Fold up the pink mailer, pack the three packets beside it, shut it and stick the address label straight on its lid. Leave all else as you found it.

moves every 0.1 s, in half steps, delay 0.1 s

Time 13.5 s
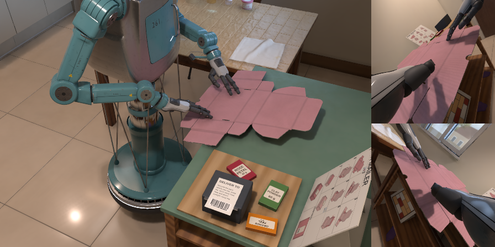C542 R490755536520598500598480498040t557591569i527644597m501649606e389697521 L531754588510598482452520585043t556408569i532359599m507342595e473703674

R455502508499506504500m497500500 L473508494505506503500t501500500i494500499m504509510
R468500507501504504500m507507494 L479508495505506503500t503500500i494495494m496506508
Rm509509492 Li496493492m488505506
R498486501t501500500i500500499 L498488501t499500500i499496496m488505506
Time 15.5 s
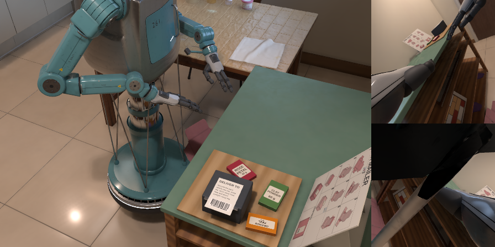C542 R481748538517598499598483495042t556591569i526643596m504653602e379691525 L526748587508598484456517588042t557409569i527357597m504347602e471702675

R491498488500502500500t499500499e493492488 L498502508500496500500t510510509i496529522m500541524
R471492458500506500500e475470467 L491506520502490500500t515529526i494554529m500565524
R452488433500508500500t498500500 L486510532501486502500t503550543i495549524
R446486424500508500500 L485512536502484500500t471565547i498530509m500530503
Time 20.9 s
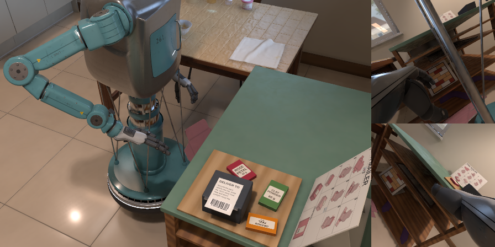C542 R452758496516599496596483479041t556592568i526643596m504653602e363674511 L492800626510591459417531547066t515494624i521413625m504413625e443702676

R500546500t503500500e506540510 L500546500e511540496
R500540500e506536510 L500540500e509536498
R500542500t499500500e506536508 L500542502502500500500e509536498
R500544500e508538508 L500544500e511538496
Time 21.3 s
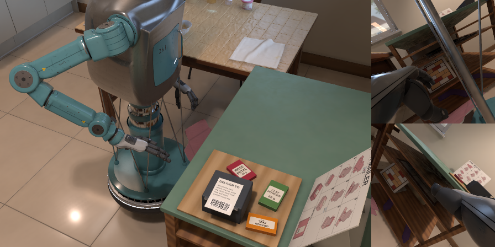C542 R452767496516599496596483479042t558592568i526643596m504653602e364680512 L492808626510590459417531547066t515494624i521413625m504413625e445708676

R500540500e506534508 L500540500e509536496
R500538500e506532508 L500538500e509536496
R500540500t501500500e508534508 L500540500e511536496
R500540500t503500500e508534508 L500542500e513538497
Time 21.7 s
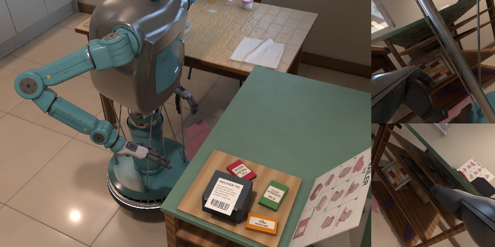C542 R452776496516599496596483478041t556592568i526643596m504653602e366688514 L492817626510591459417530547066t515494624i521413625m504413625e447716675

R500542500e509534506 L500542500e513538497
R500538500t499500500e509530506 L502536499e513536499
R500528498e507522506 L502528499499500498500e510528502
R500514500500500498500e505512503 L500516498e507518504
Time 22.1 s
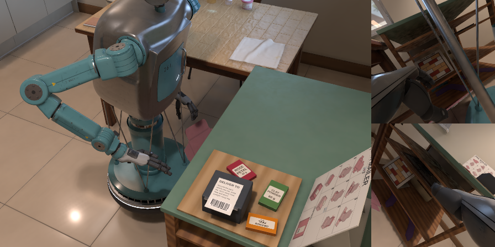C542 R452784496516599496596483478041t558592568i526643596m504653602e368695515 L492825626510591459417530547066t515494624i521413625m504413625e449724675

L500506500
Rt501500500
Rt503500500
hold
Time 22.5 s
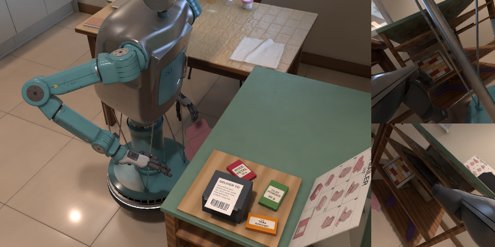C542 R452786496517598496596482478041t556592568i526643596m504653602e368696516 L493827626511590459418532547066t515494624i521413625m504413625e450726675

Rt499500500
L501506502t500495500i500506500m500504500
L504520511t500494500m500505500
L506532518m500505500
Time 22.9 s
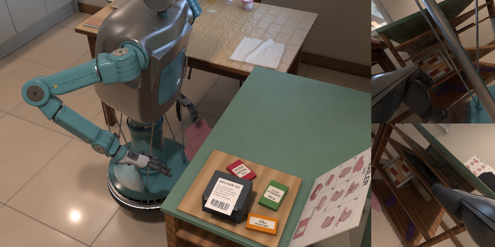C542 R452786496517598496596483478041t557592568i526643596m504653602e368696516 L493828626511590459418532547064t515493624i521414625m504413625e451727675

Rt501500500 L506536520t500495500i500503500m500501500
Rt502500500 L506536520t500499500i500501500m500501500
L506536520m500501500
Rt499499500 L507530516
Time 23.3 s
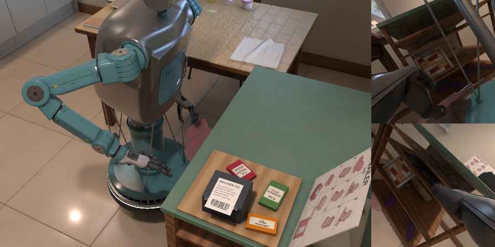C542 R452786496517598497596483478041t557592568i526643596m504653602e368696516 L494835630511590459418532547054t516487624i521419625m504417625e456732674

L502516509
hold
L500500500
Rt501500500
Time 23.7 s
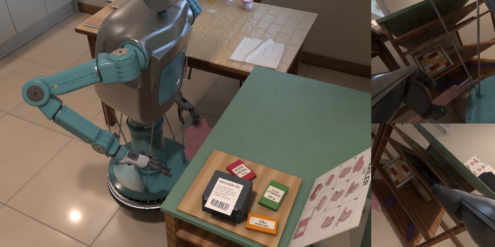C542 R452786496517598497596483478042t556591568i526643596m504653602e368696516 L495839632511590459418532547054t515488624i521419625m504418625e459735673

Rt502501500 L502504499t500496500i500505500m500505500
L506514493t500495500
Rt499500499 L511522488i500505500m500505500
L513526487t500496500i500504500m500505500
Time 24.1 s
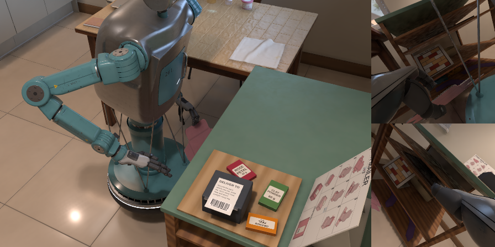C542 R452786496517598497596483478042t558592569i526643596m504653602e368696516 L495840632511590459418532547048t516485624i521422625m504422625e459736672

L513526487t500496500i500504500m500505500
L511526486
Rt501500501 L509522490t500499500i500501500m500501500
Rt502500501 L505512495t500492499i500505499m500503499
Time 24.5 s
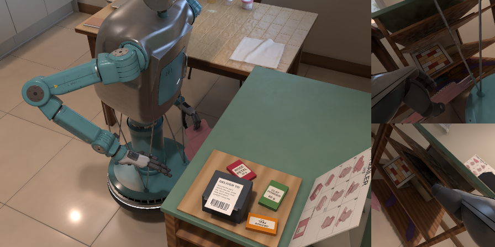C542 R452786496517598497596483478042t556591568i526643596m504653602e368696516 L498846628512590459418532547038t516480624i521427625m504427625e465743667

Lt499498500i500501500m499500500
Rt499500500 Lt500495500i500503500m500502500
Lt500502501i500498501m500499501
Lm500499500
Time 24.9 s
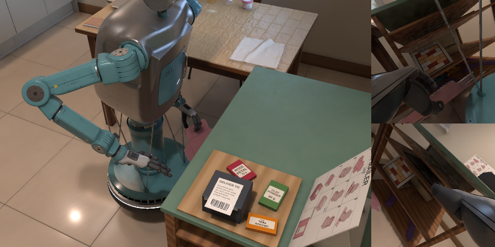C542 R452786496517598497596483478042t557591569i526643596m504653602e368696516 L499847628511590459418532547033t515477624i521429625m504428625e465743666

hold
Rt501500500
Rt502500500 L500500502
hold
Rt499500500
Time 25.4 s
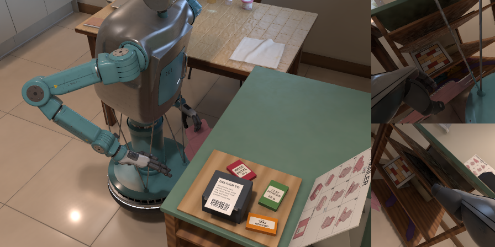C542 R452786496517598497596483478042t557591568i526643596m504653602e368696516 L499847628511590459418532547035t515478625i521428625m504427625e465743666

hold
Lt500497500i500502500m500501500
Lt500494500i500505500m500505500
Rt501500500 Lt500494500i500505500
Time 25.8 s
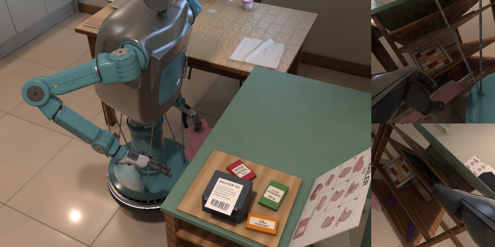C542 R452786496517598497596483478042t556591568i526643596m504653602e368696516 L499847628511590459418532547033t516477625i521429625m504428625e465743666

Rt502500500 Lt500494500i500505500m500505500
Lt500495500i500505500m500505500
Rt499500500 Lt500495500i500505500m500505500
Lt499495500i500505500m500505500
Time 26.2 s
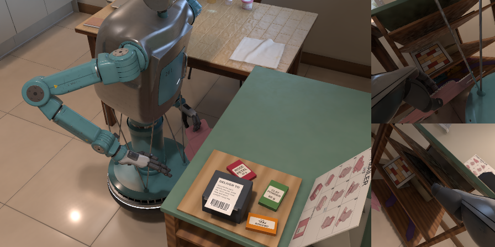C542 R452786496517598497596483478042t557591568i526643596m504653602e368696516 L499847628511590459418532547020t516470625i521435626m504434625e465743666

Lt499495500i500506500m500505500
Lt500495500i500506500m500505500
Rt501500500 Lt500494500i500506500m500505500
Rt503500500 Lt500494500i500506500m500505500
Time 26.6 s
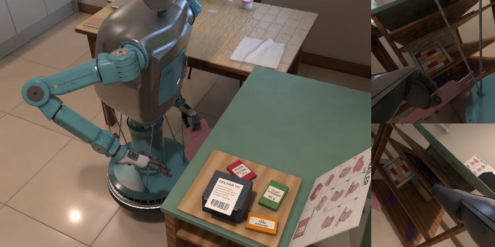C542 R452786496517598497596483478042t555591568i526643596m504653602e368696516 L499847628511590459418532547008t515464625i521442626m504440625e465743666

Lt500494500i500506500m500505500
Rt499500500 Lt500498499i500502499m500505500
Lt501489496i499507497m500502498
Lt502478491i499513494m500505497
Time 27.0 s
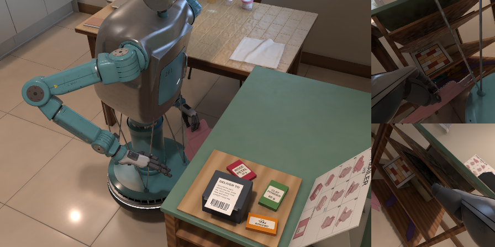C542 R452786496517598497596483478042t557591568i526643596m504653602e368696516 L499847628511590459418532547002t515462625i521445626m504444626e465743666

Lt504469485i498520491m501508495
Rt501500500 Lm501509495
Rt503500500 Li497520490
hold
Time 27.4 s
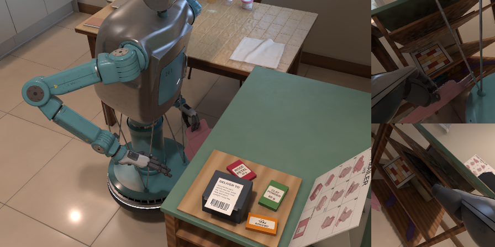C542 R452786496517598497596483478042t556591568i526643596m504653602e368696516 L499847628512590459418532547000t515458624i522446626m505445625e465743666

Rt499500500
R500492498e498494501 L500492498i496519491e497492503
R502476499e494484501 L502478499500500500500e496478507
R500462500498500500500e489474502 L500462500e493464511
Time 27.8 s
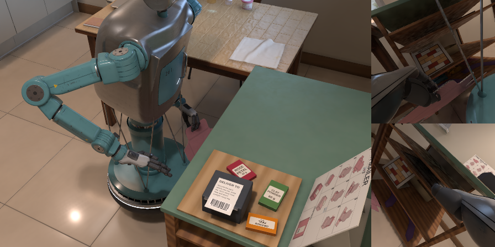C542 R452785496517598496596483478042t556591568i526643596m504653602e368696516 L499846628512590459418532547000t516458624i522446625m505445624e465743666

R500452500t501500500e487466501 L500452500e490454516
R500446500t503500500e487462501 L502446500e485450519
R500450500e487464501 L502448500e488452518
R500456500500500498500t499500500e489468502 L500454502i498521490e491458510
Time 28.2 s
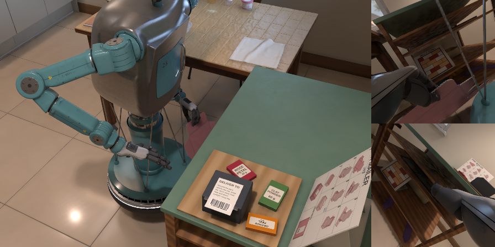C542 R452774496517598496596482479042t557591568i526643596m504653602e366689516 L500835628512590459418532547000t516458624i521446626m505445624e463734670

R500458500e490470500 L500456500e494460509
R500458500e492470500 L500458500e494460509
R500458500e492470500 L498458501e494460509
R500460500t501500500e492470498 L498458501e496460507
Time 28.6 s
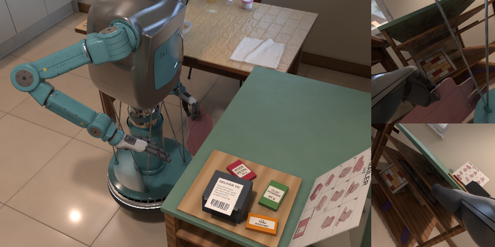C542 R452765496518598496596481479042t556592568i526643596m504653602e364682516 L500826628512590459417532546000t516457624i522445626m505446624e461724672

R500456500t503500500e493466496 L498456500e496458509
R500460500501500502500e493468496 L498460500e498460508
R500470500t499500500e497474497 L500468502e504468501
R500484500e499486498 L500482502500500502500e507480497
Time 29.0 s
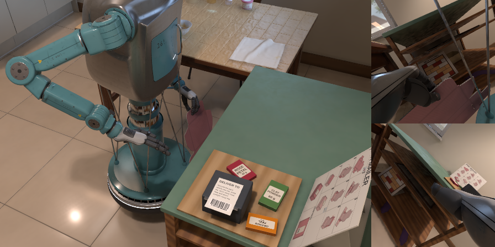C542 R452756496517598496596482478042t558592568i526643596m504653602e362675516 L499817628512590459417532547000t516457624i522445626m505446624e460716673

Re500494498 L498496500e504494499
R500500500 Lt502473487i498522489m500507497
Rt501500500
Rt502500500
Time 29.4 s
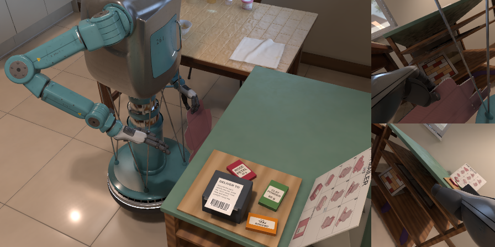C542 R452755496517598496596483479041t556592568i526643596m504653602e362673515 L499816628511590459417531546000t516457624i521445626m504446624e461713673

hold
Rt499500500 L519492490503500503500
L548482472509500506500
L565476460512500509500
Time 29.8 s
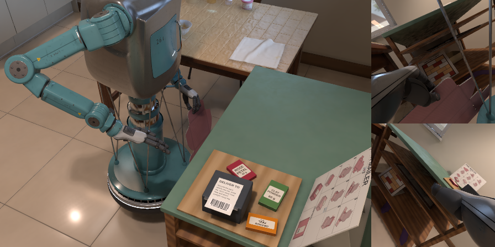C542 R452755496517598496596483479041t557592568i526643596m504653602e362673515 L502815627510591461417529547000t516457624i520445626m504446624e461713673

L570472457512500509500
Rt501500500 L567466452512500509500
Rt503500500 L564460447514500510500
L561458442514500510500
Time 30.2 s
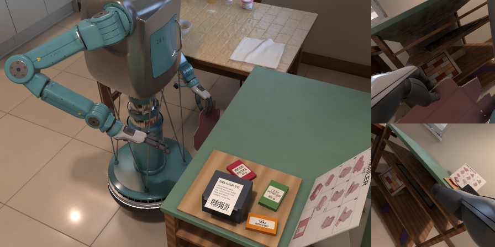C542 R452755496517598496596483478041t557592568i526643596m504653602e362673515 L517808616502596471415517549000t515457624i520445626m504445625e464713676

Rt499500500 L561456442514498510500
L547446439510498509500t502474488
L525430438507500506500
L511422437505500503500
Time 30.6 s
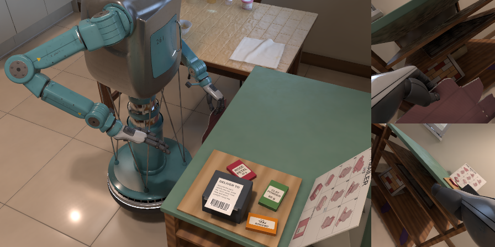C542 R452755496517598496596483478041t556592568i526643596m504653602e362673515 L527798605497598478413508549000t515457624i520445626m504445625e467715674

Rt501500500 L509418436506500501500e490510471
Rt503500500 L507416438506500501500e507512477
L506416440505500503500e524514485
Rt499500500 L503414443e529516482
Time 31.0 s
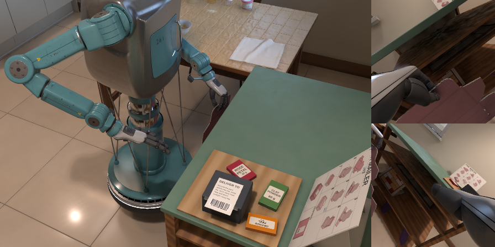C542 R452755496517598496596483478041t558592568i526643596m504653602e362673515 L528781592495598483413504550000t514457624i520445626m504444625e466717669

L500412447502500500500e534516479
L498410448502500500500e541518475
L500410449504500501500e551520467
Rt501500500 L498414454e556518464
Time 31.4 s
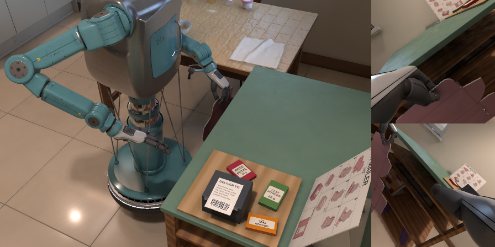C542 R452755496517598496596483478041t556592568i526643596m504653602e362673515 L528762580495599485413503550000t514457624i520445626m504444625e473721664

Rt503500500 L499420461t503475488i499522489m501510495e554514463
L500426467e554512461
Rt499499500 L499428469e563510459
L501428469e574506458
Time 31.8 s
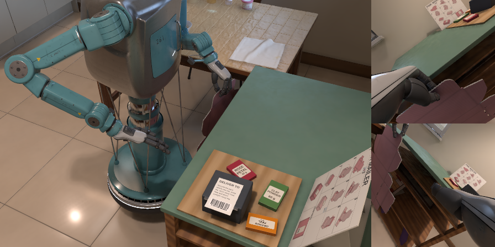C542 R452755496517598496596483478041t558592568i526643596m504653602e362673515 L528745572494599486413502550000t515457624i522446626m505444625e484724656

L501428469e579500451
L501446478e561498461
Rt501500500 L500476490e527498480
Rt502501500 Le505500495
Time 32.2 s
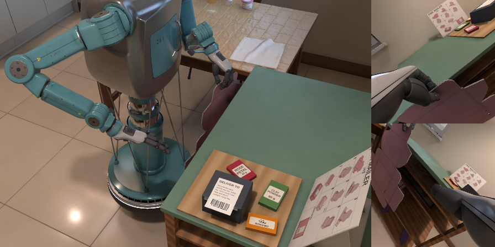C542 R452755496517598496596483478042t556591568i526643596m504653602e362673515 L528732567494599486413502550000t515457624i522446626m505444626e499724647

hold
Rt499500499
hold
L500494500500498500500
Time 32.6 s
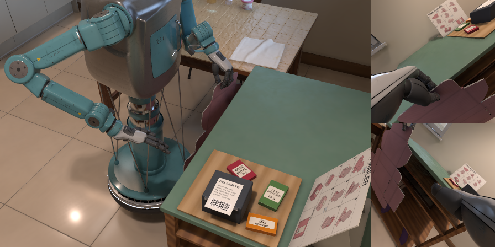C542 R452755496517598496596483478042t557592568i526643596m504653602e362673515 L528732567494599486413502550000t515457624i522446626m505444626e500724647

L499474498500492498500
Rt501500501 L500452492501486496500
Rt502501501 L500442490503484495500t504475488m500511494
L503444488503484495500
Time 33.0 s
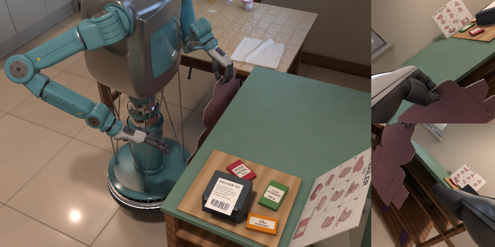C542 R452755496517598496596483479042t556591568i526643596m504653602e362673515 L528725566497599486410504544000t515457624i522446626m505444626e500724641

Rt499500500 L519452482501490496500
L535462475499496498500
L542466471497498497500
L544466469e536482459
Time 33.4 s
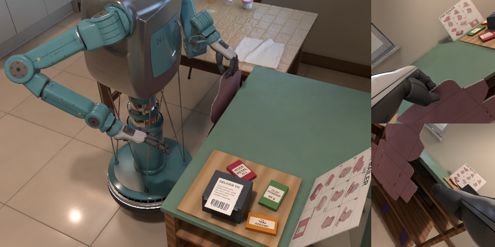C542 R452755496517598496596483478042t556591568i526643596m504653602e362673515 L535715561501599485407506537000t515457624i522446626m505444625e505722626

Rt501500500 L549468468e550476463
Rt502500500 L553470467e563470470
L555468466e558468471
Rt499500500 L555466466e557464475
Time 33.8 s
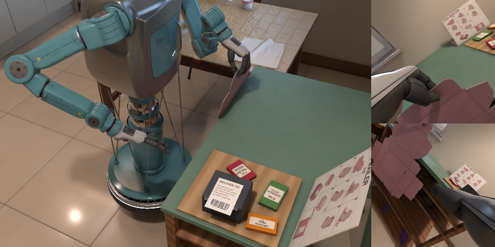C542 R452755496517598496596483478042t557591568i526643596m504653602e362673516 L544709554501599485407507537000t515457624i522446626m505444625e514717620

L555462468e559460477
L556460470e562456480
L554458470e567450485
Rt501500500 L555456468e568442491
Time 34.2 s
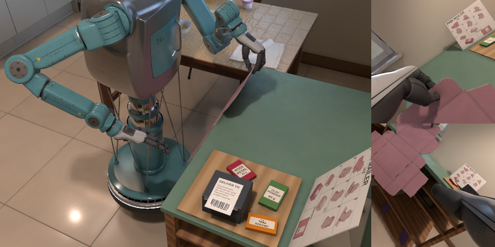C542 R452755496517598496596483478042t556592568i526643596m504653602e362673516 L556701548501599486407506537000t516457624i522445626m505444625e527709614

Rt502500500 L557458468e564438497
L557464466e560438500
Rt499500500 L559468467498502500500e553438500
L562472465e547436501
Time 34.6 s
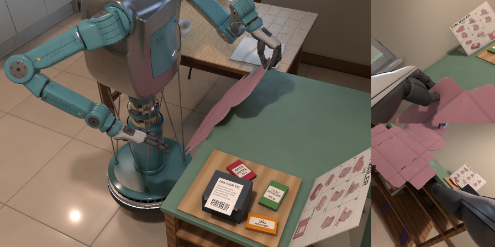C542 R452755496517598496596483478042t557591568i526643596m504653602e362673515 L568693541500599486407505537000t516457624i522445626m505444625e541695612

L562476465498502500500e541436501
L562484463498502500500e535438500
Rt501500500 L563496461499504498500e524448495
Rt503500500 L563506459e510464486
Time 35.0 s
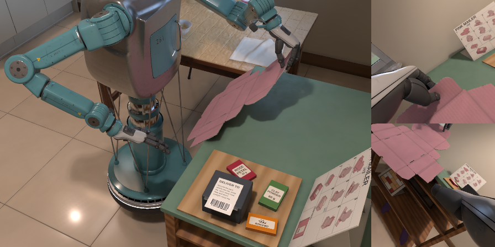C542 R452755496517598496596483478042t556592568i526643596m504653602e362673515 L581688533498599486408504539000t516457624i522445626m505444625e550680612

L561514461e499476477
Rt499500500 L556522462497502495500e493482476
L547534466497504493500t504476489m499511494
L536546469496504491500
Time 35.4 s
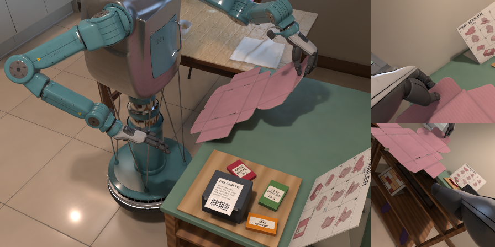C542 R452755496517598496596483478042t557592568i526643596m504653602e362673516 L594692525499599487408504540000t516457624i522445626m505445625e551673607

L532552471496502491500
Rt501500500 L531552472496502491500
Rt503500500 L526550477496502489500
L519552482495502488500
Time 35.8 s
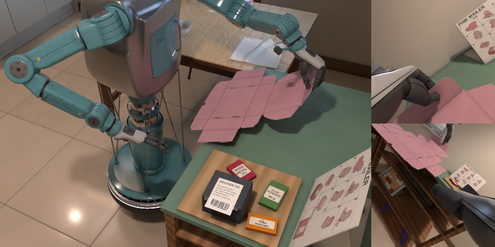C542 R452755496517598496596483478042t557592568i526643596m504653602e362673515 L602704519504599485410510542000t516457624i522445626m503445625e547673601

Rt499500500 L512552484495502486500e495520503
L509554488495502486500e498518508
L511552490495502486500e495518505
L511546490495502488500e492514500
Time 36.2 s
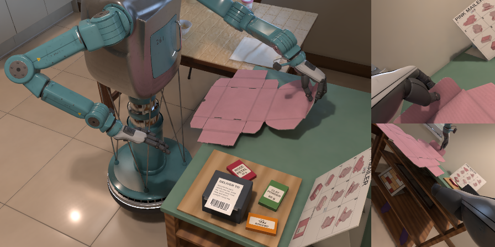C542 R452755496517598496596483478041t556592568i526643596m504653602e362673515 L604713516511598483411517542000t516457624i522445626m503445625e546676601

Rt501500500 L506528493e496510501
Rt503500500 L503510497497500495500e499506504
hold
Rt499500500
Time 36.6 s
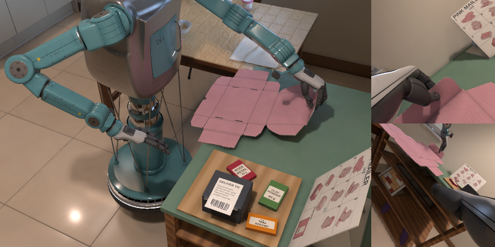C542 R452755496517598496596483478042t558592568i526643596m504653602e362673515 L605718515516597482412522543000t516457624i522445626m503445625e545677601

L500500500t503477489i497524488m502510494
hold
hold
Rt501500500
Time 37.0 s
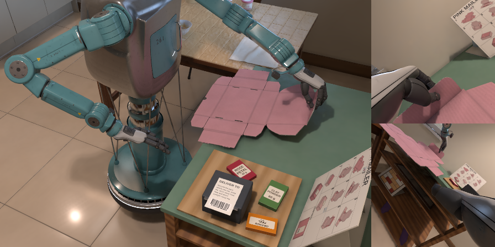C542 R452755496517598496596483478041t556592568i526643596m504653602e362673515 L605718515516597482412522543000t516457624i522445626m505445625e545677601

Rt502500500 L502500499
hold
Rt499500500
L500500500
R519490498498500491500 L498510500500500500500
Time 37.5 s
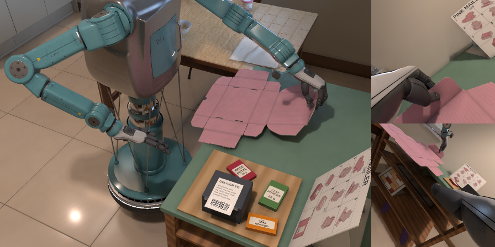C542 R452755496517598496596483478041t557592568i526643596m504653602e362673515 L605718515516597482412522542000t516457624i522445626m505445625e545677600

R550472496493498476500 L496528499501502502500e499498498
R575464497492496471500t501500500 L494540499503502503500e497494495
R586468502495494476500t503500500 L494542499503502503500e496496493
R591474505499490487500 L494538499e495502495
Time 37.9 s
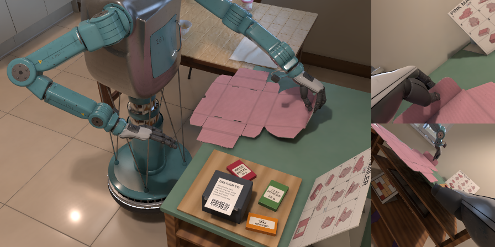C542 R462750495530595493593469481041t556592568i526643596m504653602e363678516 L605723515514598483412520543000t516457624i522445626m505445625e545676599

R596480510500488498500t499499500 L496534499500502500500e496500499
R597482517501488504500 L496534501498502500500e498502500
R593482522500488508500 L496532501498504500500e498504500
R589480531501486515500 L496524501e498504500
